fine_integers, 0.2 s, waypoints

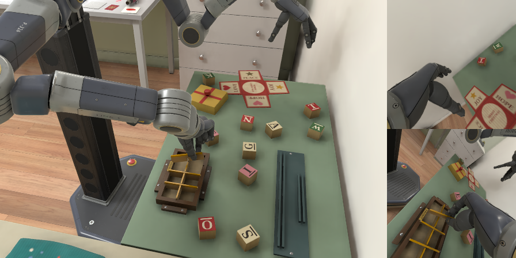R 399 -241 60, 14 0 -99, -10 99 -1, 0, tips 14 38 124, 23 50 126, 7 53 125, -10 42 57, -22 41 51. L 562 219 172, 0 0 -100, -100 0 0, 96, tips 15 12 123, 21 -106 124, 4 -106 125, -13 -107 122, -28 -104 102. Base. Camera 589 -789 626, -25 72 -65, 95 32 -1
39912,-24136,5971,-1574,29979,-72,0,1418,3774,12419,2309,5027,12558,656,5324,12470,-980,4212,5656,-2194,4146,5142,56165,21903,17207,22206,-22206,-47,9600,1504,1198,12309,2111,-10566,12424,401,-10619,12530,-1255,-10691,12154,-2815,-10436,10223,0,0,0

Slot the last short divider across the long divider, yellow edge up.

40003,-24201,5603,-1574,29989,-60,0,1719,4575,12219,2409,5128,12559,556,4824,12270,-988,4229,5641,-2162,4148,5133,56139,21904,17233,22211,-22209,-21,9600,1501,1198,12309,2112,-10565,12424,401,-10619,12530,-1257,-10691,12154,-2817,-10436,10223,30,27,-4
